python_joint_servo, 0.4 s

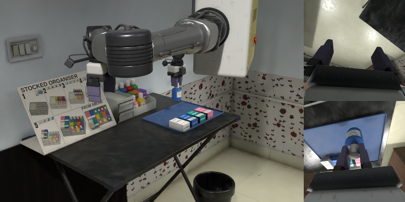R joints 46 88 -84 109 74 -55 49, 321 -519 898, 0 0 -100, -39 -92 0, 24. L joints 98 81 -101 138 88 -87 57, 331 342 1109, 0 0 -100, 0 -100 0, 94. Torso joints 436. Base. Camera -176 1343 1467, 31 -89 -33, -95 -32 -1
right.servo_j([0.806, 1.537, -1.474, 1.905, 1.298, -0.956, 0.856])
right.gripper.move(0.024)
left.servo_j([1.709, 1.410, -1.764, 2.417, 1.543, -1.518, 1.003])
left.gripper.move(0.094)
torso.move(0.436)
base.move(0.000, 0.000, 0.000)

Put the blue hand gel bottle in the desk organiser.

right.servo_j([0.992, 1.350, -1.465, 1.738, 1.363, -1.139, 0.830])
right.gripper.move(0.019)
left.servo_j([1.707, 1.411, -1.766, 2.416, 1.541, -1.516, 1.002])
